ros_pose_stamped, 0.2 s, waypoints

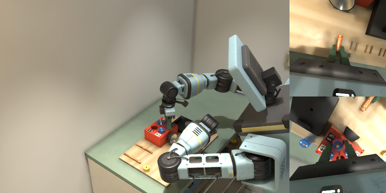R 570 65 978, 1 0 -100, -66 75 -1, 43. L 404 95 907, 35 -4 -93, -11 -99 0, 13. Base. Camera -110 1240 2031, 48 -69 -54, -83 -56 -3
right_pose: {position: {x: 0.5696, y: 0.0650, z: 0.9780}, orientation: {x: -0.353, y: 0.936, z: -0.002, w: 0.005}}
right_gripper: {position: 0.0427}
left_pose: {position: {x: 0.4037, y: 0.0948, z: 0.9067}, orientation: {x: 0.982, y: -0.054, z: 0.181, w: 0.008}}
left_gripper: {position: 0.0127}
base: {forward: 0.0000, left: 0.0000, turn_left: 0.000}

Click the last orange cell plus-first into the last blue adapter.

right_pose: {position: {x: 0.5700, y: 0.0655, z: 0.9847}, orientation: {x: -0.353, y: 0.936, z: -0.003, w: 0.005}}
left_pose: {position: {x: 0.4046, y: 0.0993, z: 0.9249}, orientation: {x: 0.982, y: -0.059, z: 0.178, w: 0.008}}
left_gripper: {position: 0.0000}
base: {forward: 0.0000, left: 0.0001, turn_left: 0.000}
